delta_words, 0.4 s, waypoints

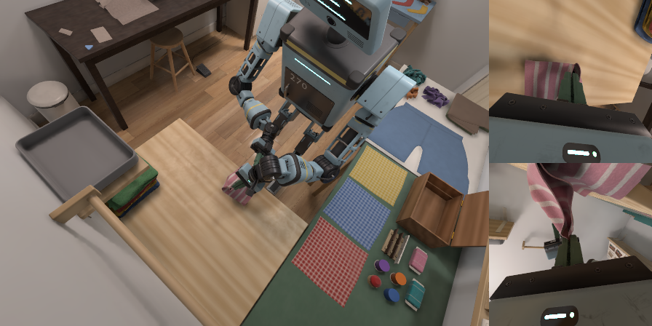R 173 858 449, -36 -1 -93, 80 51 -31, 3. L 84 857 348, -49 87 -1, -70 -38 61, 2. Base. Camera 1709, 12 87 47, 99 -14 0

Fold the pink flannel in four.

R right 25 down 25 near 15 tipaway 7 ccw 2 tipleft 16 close 2 L right 20 down 20 near 20 tipaway 4 ccw 3 tipleft 5 close 2 B500500500
